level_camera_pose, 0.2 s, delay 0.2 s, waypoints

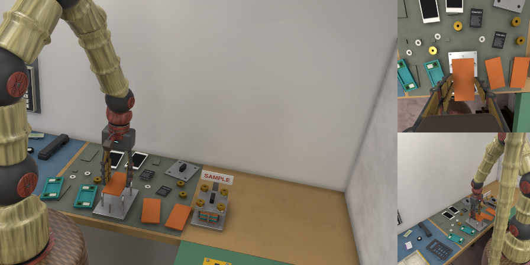R -165 786 1119, 1 100 0, 98 -1 -18, 56. Base. Camera 883, 6 47 88, 99 -12 0
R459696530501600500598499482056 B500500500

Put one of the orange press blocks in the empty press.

R459701530501600500598499482053
